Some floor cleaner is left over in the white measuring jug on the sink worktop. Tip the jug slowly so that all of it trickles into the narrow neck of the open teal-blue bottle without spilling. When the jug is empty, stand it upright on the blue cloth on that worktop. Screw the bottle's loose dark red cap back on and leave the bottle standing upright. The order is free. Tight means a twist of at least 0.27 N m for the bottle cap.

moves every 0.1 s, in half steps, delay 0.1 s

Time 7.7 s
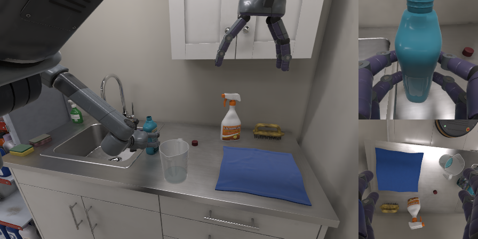C524 R553522390489599503401489510152t522413676i522587676m478587676r478413676e510464293 L462615464536538586592500461047t522533675i522467675m478466675r478533675e367511420

R505568472507480514500e515536477
R501574474507478514500
R493580476509474514500
R487584481509472516500
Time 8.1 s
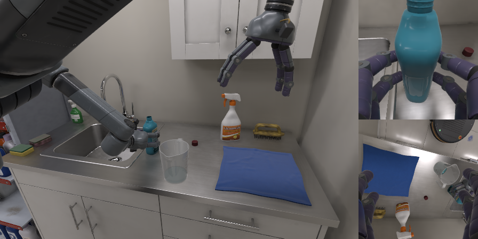C524 R553535385480598505402480496152t522413676i522587676m478587676r478413676e513470290 L462615464536538586592500461047t522533675i522467675m478466675r478533675e367511420

R479588485511470516500
R474590489513468515500e517554487
R468586495513466515500e518560491
R462584500515464515500e518560497
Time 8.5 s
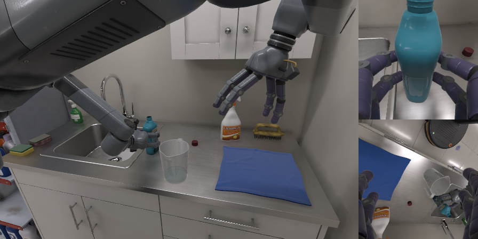C524 R549555381467594507409470472152t522413676i522587676m478587676r478413676e516482286 L462615464536538585592500461047t522533675i522467675m478466675r478533675e367511420

R458578506515462513500e516558501
R456572512517462513500e516560509
R455566516517460511500e515560513
R455558522517458511500e513554519
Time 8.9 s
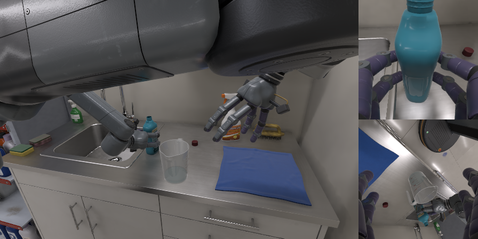C524 R540572382455589506425466444152t522413676i522587676m478587676r478413676e520495286 L462615464536538586592500461047t522533675i522467675m478466675r478533675e367511420

R455552526516456509500e513552525
R453548530516456509500e514552535
R452540536518454507500e510546540
R452536536518452505500
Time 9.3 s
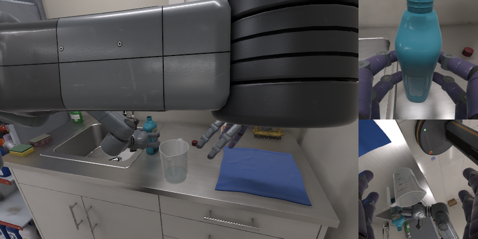C524 R528585389445584500455471416152t522413676i522587676m478587676r478413676e524509294 L462615464536538586592500461047t522533675i522467675m478466675r478533675e367511420

R452530538518452505500
R450526542518452505500e506534550 Le500500502
R452520542518452505500e506524556
R452516544518450503500e505518560
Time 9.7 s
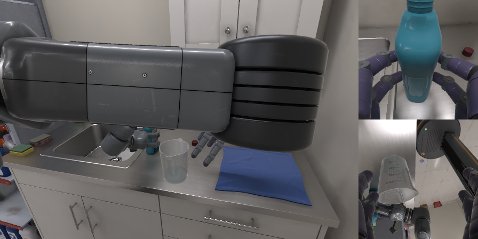C524 R519591396443582492485480403152t522413676i522587676m478587676r478413676e525516302 L462615464536538585592500461047t522533675i522467675m478466675r478533675e367511420

R450514546518446501500e501518562
R452506546516448501500e499512562
R458504540514452499500e499504562
R464498538514454499500e496498556
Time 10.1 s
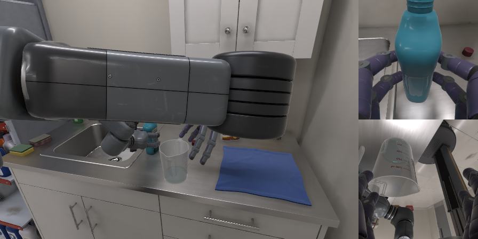C524 R509594405446582481523493403152t522413676i522587676m478587676r478413676e525520315 L462615464536538586592500462047t522533675i522467675m478466675r478533675e367511420

R468494537512456499500e495492558
R472494535510456498500e492492554
R473490533510458498500e492488550
R477488531510460496500e492484544
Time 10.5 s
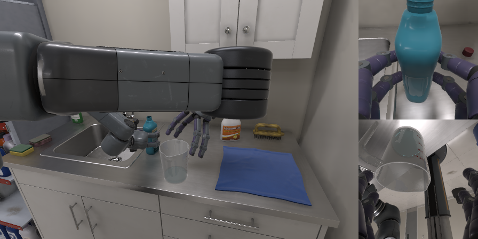C524 R502593413455585471555501417152t522413676i522587676m478587676r478413676e524519328 L462615464536538586592500462047t522533675i522467675m478466675r478533675e367511420

R481486529508462496500e490486546
R485484527506464496500e490480540
R489484524506466496500e490478536
R491482522506470496500e490482536
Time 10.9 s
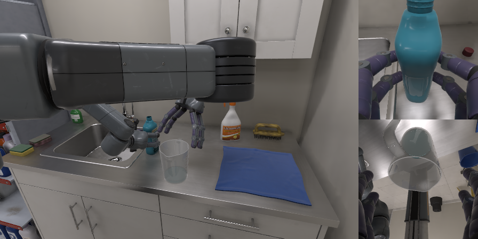C524 R499591419467588465577504437152t522413676i522587676m478587676r478413676e521515338 L462615464536538586592500462047t522533675i522467675m478466675r478533675e367511420

R491484520504472496500e489482534
R493486516502474496500e491480530
R497484514502478494500e491482524
R499482514502482494500e491484520
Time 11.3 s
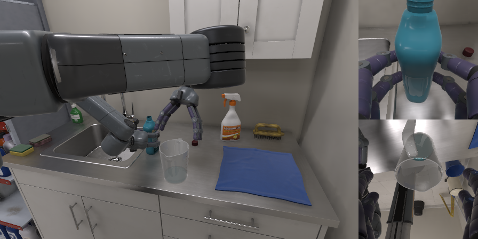C524 R497588424478589461590503456152t522413676i522587676m478587676r478413676e519511345 L462615464536537586592500462047t522533675i522467675m478466675r478533675e367511420

R499488512502484496500e493486516
R498490508502486498500e493488516
R500490506500490498500e494486510
R500492504500494498500e496494508
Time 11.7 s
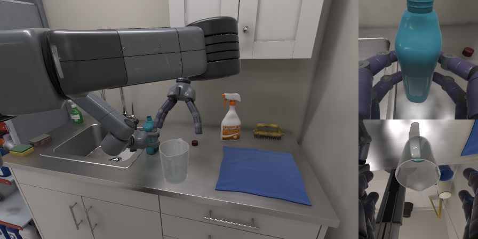C524 R498585426485590460594501467152t522413676i522587676m478587676r478413676e518507348 L462615464536538586592500462047t522533675i522467675m478466675r478533675e367511420

R498496504500496498500e498496502
hold
hold
hold
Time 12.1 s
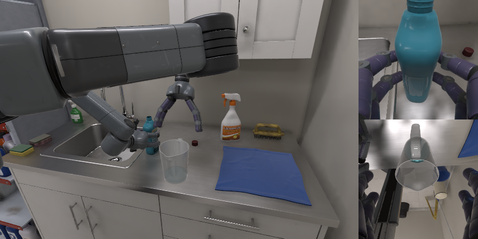C524 R498584427488591460596500471152t522413676i522587676m478587676r478413676e517506350 L462615464536538586592500462047t522533675i522467675m478466675r478533675e367511420

R498512492t500505500i500495500m500495500r500505500
R493528486
R489548476t500504500i500496500m500496500r500504500
R485562471t500503500i500496500m500496500r500504500
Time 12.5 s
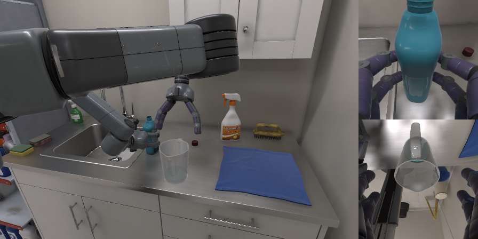C524 R497587426488591459596500471147t522417676i522583676m478583676r478417676e517507349 L462615464536538586592500461047t522533675i522467675m478466675r478533675e367511420

R487568469t500503500i500496500m500496500r500504500
R489564470t500503500i500496500m500496500r500504500
R491556474t500503500i500496500m500496500r500504500
R491544478t500503500i500496500m500496500r500504500
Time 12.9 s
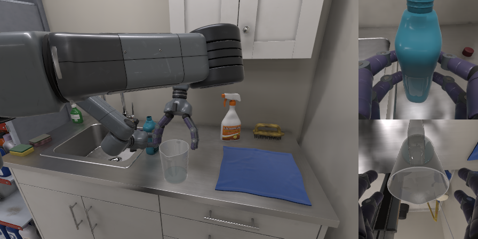C524 R494601419488590459596499471138t522421676i522578676m478578676r478422676e519512346 L462615464536538586592500461047t522533675i522467675m478466675r478533675e367511420

R495530486t500503500i500496500m500496500r500504500
R498516492t500503500i500496500m500496500r500504500
R498506496t500503500i500496500m500496500r500504500
Rt500503500i500496500m500496500r500504500
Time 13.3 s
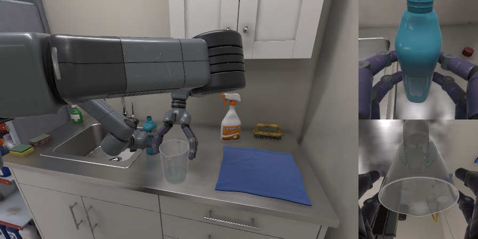C524 R493608416488591459596500471129t522425676i522573676m478573676r478427676e519514344 L462615464536538586592500461047t522533675i522467675m478466675r478533675e367511420

Rt500503500i500496500m500496500r500504500
Rt500503500i500496500m500496500r500504500
Rt500503500i500496500m500496500r500504500
Rt500504500i500496500m500496500r500504500
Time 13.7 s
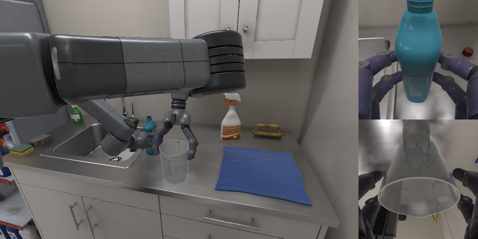C524 R493608416488591459596500471120t522429676i522568676m478568676r478432676e519514344 L462615464536538586592500461047t522533675i522467675m478466675r478533675e367511420

Rt500504500i500496500m500496500r500504500
Rt500504500i500496500m500496500r500504500
Rt500503500i500496500m500496500r500504500
Rt500503500i500496500m500501500r500504500
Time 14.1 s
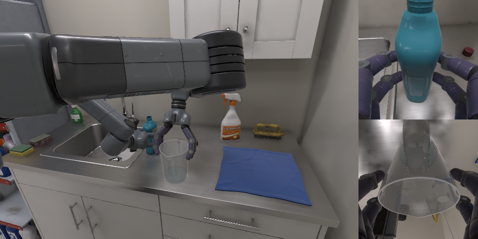C524 R493608416488591459596500471111t522434676i522564676m478564676r478436676e519514344 L462615464536538586592500461047t522533675i522467675m478466675r478533675e367511420

Rt500504500i500501500r500499500
Rt500504500i500501500r500499500
Rt500504500
Rt500499500i500499500m500499500r500501500
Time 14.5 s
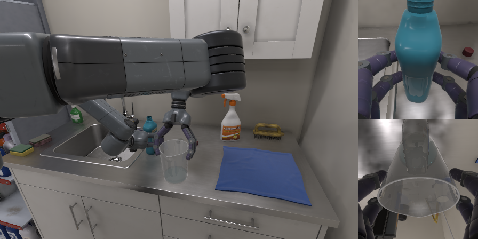C524 R493608416488591459596500470106t522438676i522563676m478565676r478437676e519514344 L462615464536538586592500461047t522533675i522467675m478466675r478533675e367511420

Rt500509500i500485500m500485500r500515500
Rt500519499i500470498m500470498r500530498
R500498500t500527498i500461496m500461497r500539496
R500492500m500463497
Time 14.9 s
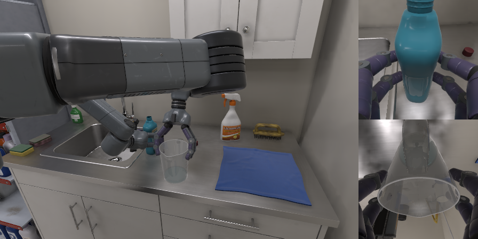C524 R493608416488591459596500471102t522440676i522561676m478561676r478440676e519514344 L462615464536538586592500462047t522533675i522467675m478466675r478533675e367511420

R500484500
R500470500502504500500
R502456498506508498500
R504442500510512496500
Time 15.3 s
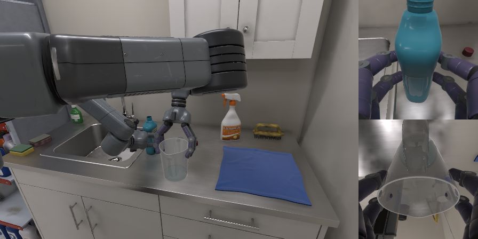C524 R493605416487591460595500469101t522440676i522560676m478561676r478440676e520513343 L462615464536538586592500461047t522533675i522467675m478466675r478533675e367511420

R506438500512518495500e512476461 Le502500500
R506440508514524493500
R505444516516526491500
R501454530518528491500
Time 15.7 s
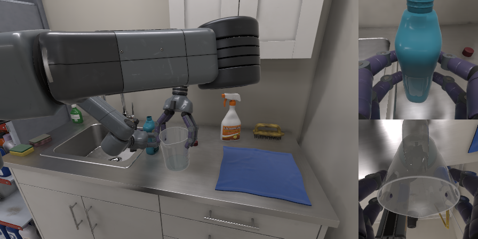C524 R495593417487595470590499457101t522440676i522560676m478561676r478440676e523509335 L462615464536538586592500462047t522533675i522467675m478466675r478533675e367511420

R498464544518528489500
R496470556517526487500
R495474562517526487500
R493476562517526485500
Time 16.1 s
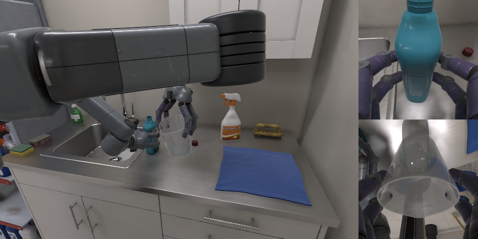C524 R495585427490598486579499439101t522440676i522560676m478561676r478440676e523507333 L462615464536538586592500462047t522533675i522467675m478466675r478533675e367511420

R491478560517526483500
R489476561517526483500e489478530
R489476559515528481500e487476533
R487476559515528481500
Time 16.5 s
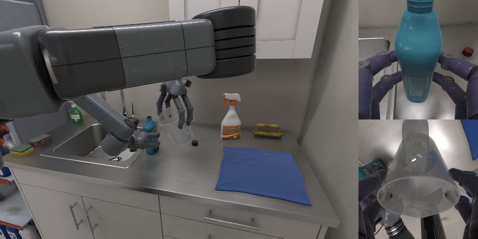C524 R494581441500600499565499424101t522440676i522560676m478561676r478440676e521504339 L462615464536538586592500462047t522533675i522467675m478466675r478533675e367511420

R483478559513526481500
R483478559513526479500
R481478559513526477500
R480478557511526478500
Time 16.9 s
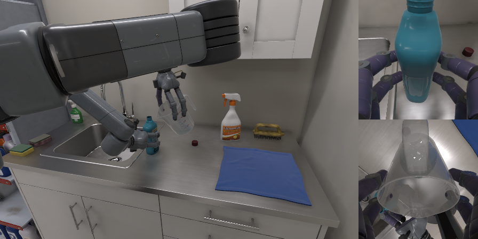C524 R491576456517598508545499411101t522440676i522560676m478561676r478440676e515499353 L462615464536538586592500462047t522533675i522467675m478466675r478533675e367511420

R478480555509524480500
R480482549507522482500
R482484543507520482500 Li500533489m500534488
R487488529505514486500
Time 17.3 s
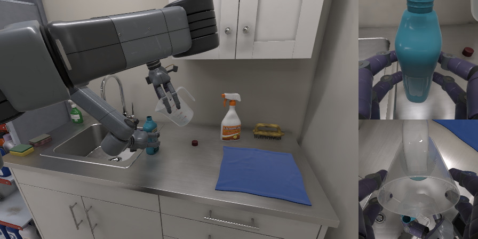C524 R488572466531595509530499405101t522440676i522560676m478561676r478440676e508496363 L462615464536538586592500462047t522533675i522467675m478466675r478533675e367511420

R493492516504508492500
R498494506
R498496500502500498500
hold
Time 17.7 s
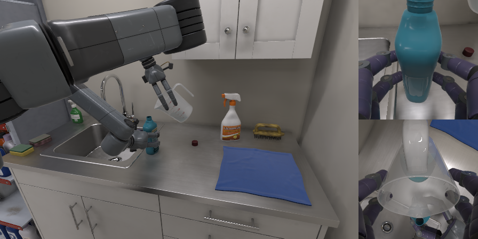C524 R486571471537592508522500403101t522440676i522560676m478561676r478440676e503495369 L462615464536538586592500462047t522533675i522467675m478465675r478533675e367511420

hold
hold
hold
hold
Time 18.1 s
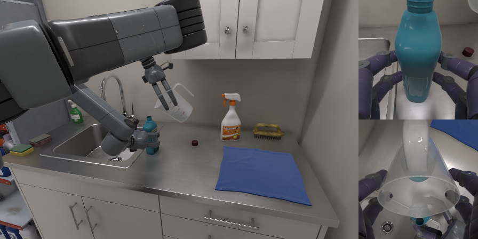C524 R486570471538592509522500403101t522440676i522560676m478561676r478440676e503495369 L462615464536538586592500462047t522533675i522467675m478466675r478533675e367511420

hold
R494498498502500492500
R488498497503500486500
R482502495505500482500
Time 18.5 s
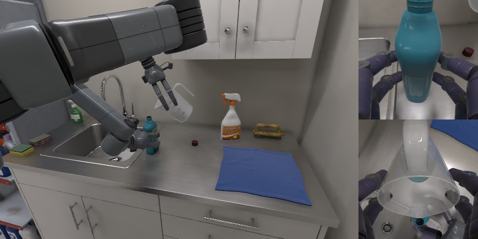C524 R486571471540591509522500403101t522440676i522560676m478561676r478440676e503495369 L462615464536538586592500462047t522533675i522467675m478465675r478533675e367511420

R480508495505500482500
R478512495503500482500
R480512495503500482500
R482508497503500484500
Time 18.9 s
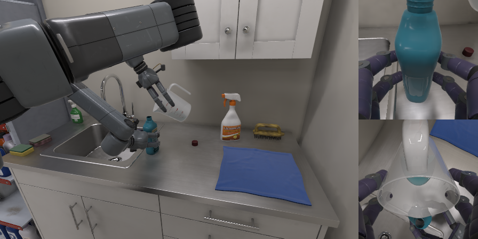C524 R482572470551585512522500403101t522440676i522560676m478561676r478440676e500494372 L462615464536538586592500462047t522533675i522467675m478466675r478533675e367511420

R486504497503500484500
hold
R496498498
hold
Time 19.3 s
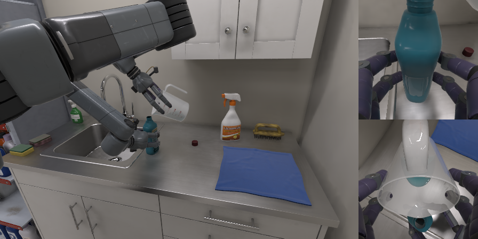C524 R480574470559579514523500403101t522440676i522560676m478561676r478440676e497493375 L462615464536538586592500461047t522533675i522467675m478466675r478533675e367511420

hold
hold
hold
hold
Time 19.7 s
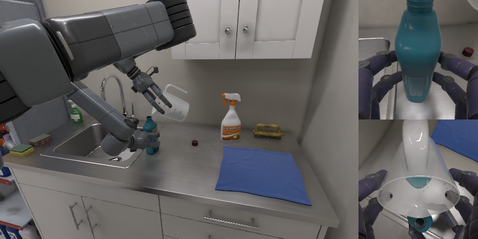C524 R480574470559579514523500403101t522440676i522560676m478561676r478440676e497493375 L462615464536538586592500462047t522533675i522467675m478465675r478533675e367511420

hold
hold
hold
hold
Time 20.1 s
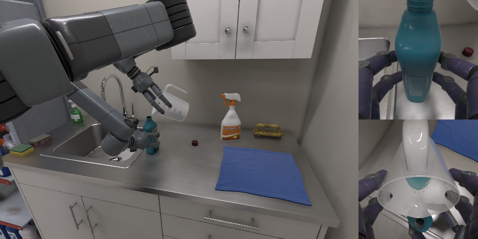C524 R480574470559579514523500403101t522440676i522560676m478561676r478440676e497493375 L462615464536538586592500462047t522533675i522467675m478465675r478533675e367511420

hold
hold
hold
hold
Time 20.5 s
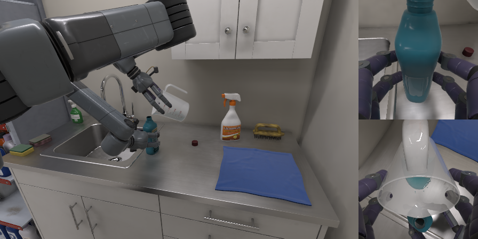C524 R480574470559579514523500403101t522440676i522560676m478561676r478440676e497493375 L462615464536538586592500462047t522533675i522467675m478466675r478533675e367511420

hold
hold
hold
hold
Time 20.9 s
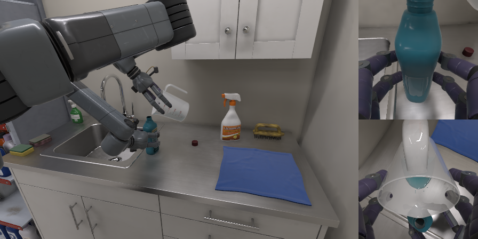C524 R480574470559579514523500403101t522440676i522560676m478561676r478440676e497493375 L462615464536538586592500462047t522533675i522467675m478466675r478533675e367511420

R494496498502500494500
R492496496504500490500
R488496497504500490500
R486498497502500490500
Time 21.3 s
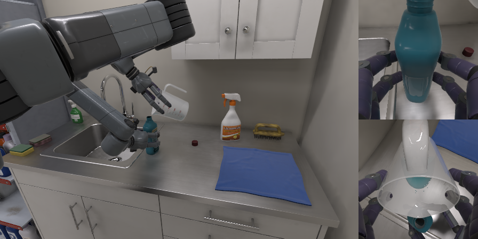C524 R479573469562577515523501403101t522440676i522560676m478561676r478440676e496492376 L462615464536538586592500462047t522533675i522467675m478466675r478533675e367511420

R486500497502500490500
R488500497502500490500
R488498497502500492500
R490498498502500494500
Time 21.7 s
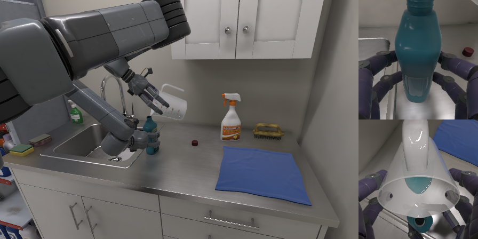C524 R477573469567573516523500403101t522440676i522560676m478561676r478440676e493492378 L462615464536538586592500462047t522533675i522467675m478466675r478533675e367511420

R494498498502500494500
R498498498502500494500e490492506
R498496498
R496496498502500496500
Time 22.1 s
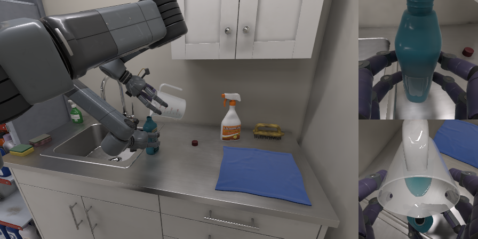C524 R476573469570570517523500403101t522440676i522560676m478561676r478440676e492491379 L462615464536538586592500462047t522533675i522467675m478466675r478533675e367511420

hold
hold
R500496500500500498500
hold
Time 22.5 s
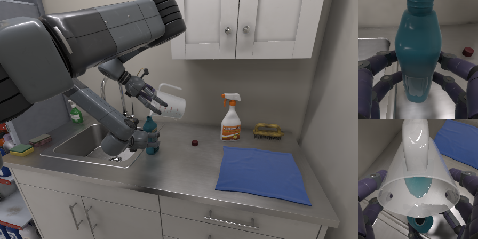C524 R475573469571569517523501403101t522440676i522560676m478561676r478440676e491491380 L462615464536538586592500462047t522533675i522467675m478466675r478533675e367511420

R498498498500500496500
hold
hold
R498496500
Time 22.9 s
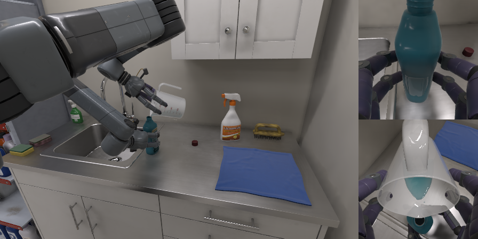C524 R475573469572568517523500403101t522440676i522560676m478561676r478440676e490491380 L462615464536538586592500462047t522533675i522467675m478466675r478533675e367511420

R498496500502500498500
hold
R498498498
R498498498500500498500
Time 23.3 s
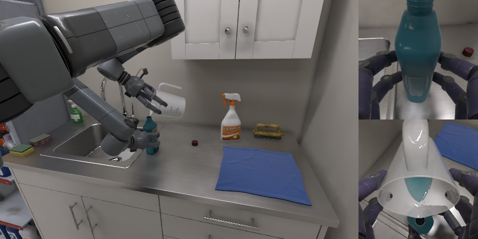C524 R475573469572567517523501403101t522440676i522560676m478561676r478440676e490491380 L462615464536538586592500462047t522533675i522467675m478466675r478533675e367511420

R498498498
hold
R498498498500500498500
hold
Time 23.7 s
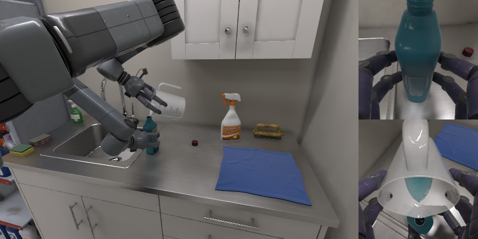C524 R475573469572567517523501403101t522440676i522560676m478561676r478440676e490490380 L462615464536538586592500462047t522533675i522467675m478466675r478533675e367511420

R498498500502500498500
Lt500475492i500535487m500536487r500465487
R496498498500500498500
hold
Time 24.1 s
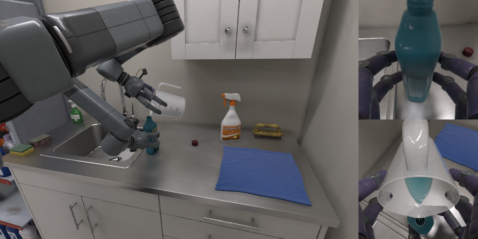C524 R475573469573566518523501403101t522440676i522560676m478561676r478440676e490490380 L462615464536538586592500462047t522533675i522467675m478466675r478533675e367511420

R498498498500500498500
hold
R498496500502500498500
hold
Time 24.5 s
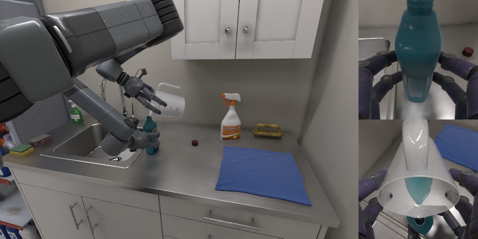C524 R475573468573566517523500403101t522440676i522560676m478561676r478440676e489490381 L462615464536538586592500461047t522533675i522467675m478466675r478533675e367511420

R498498498500500496500
hold
hold
hold
